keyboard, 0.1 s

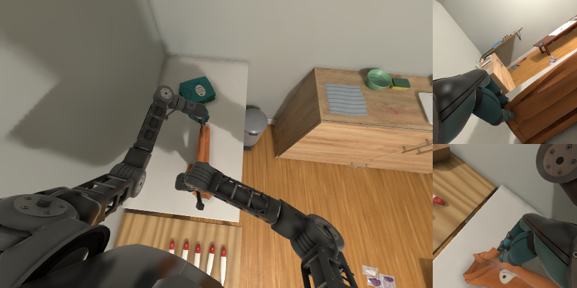R -98 702 74, 26 97 -3, -96 26 11, 0, tips 14 39 125, 22 51 126, 4 51 125, -13 47 121. L -65 717 393, 29 96 -4, -95 29 10, 1, tips 16 -34 125, 22 -50 126, 7 -50 126, -12 -47 122. Base. Camera 834, 0 93 36, 100 0 0

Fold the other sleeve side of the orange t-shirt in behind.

R> d4 r4 s1 L> d5 r4 l1 x1
